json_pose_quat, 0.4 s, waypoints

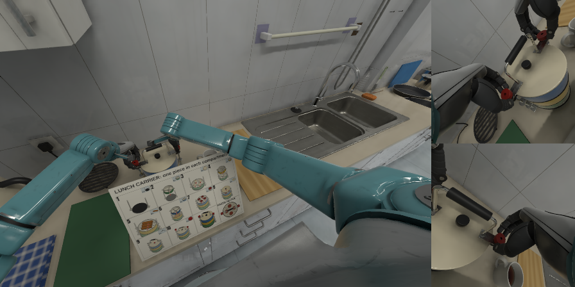R 611 -85 188, 0 -1 -100, 99 -15 0, 25, tips 14 26 124, 24 66 125, 6 66 125. L 599 94 188, -1 0 -100, -95 33 1, 25, tips 16 -27 124, 24 -67 125, 7 -67 124. Base. Head -26 45. Camera 105 -36 685, 64 -31 -70, -44 -90 0
{"right": {"position": [0.611, -0.085, 0.188], "rotation": [0.003, 0.759, 0.651, -0.001], "gripper": 0.025, "thumb": [0.014, 0.026, 0.124], "index": [0.024, 0.066, 0.125], "middle": [0.006, 0.066, 0.125]}, "left": {"position": [0.599, 0.094, 0.188], "rotation": [0.002, 0.581, -0.814, -0.003], "gripper": 0.025, "thumb": [0.016, -0.027, 0.124], "index": [0.024, -0.067, 0.125], "middle": [0.007, -0.067, 0.124]}, "base": [0.000, 0.000, 0.000], "head": [-0.451, 0.782]}

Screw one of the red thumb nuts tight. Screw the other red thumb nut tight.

{"right": {"position": [0.610, -0.086, 0.188], "rotation": [0.001, 0.436, 0.900, -0.001], "gripper": 0.024, "thumb": [0.013, 0.027, 0.124], "index": [0.024, 0.065, 0.125]}, "left": {"position": [0.601, 0.093, 0.188], "rotation": [0.001, 0.872, -0.489, -0.002], "gripper": 0.023, "thumb": [0.016, -0.030, 0.123]}, "head": [-0.449, 0.782]}
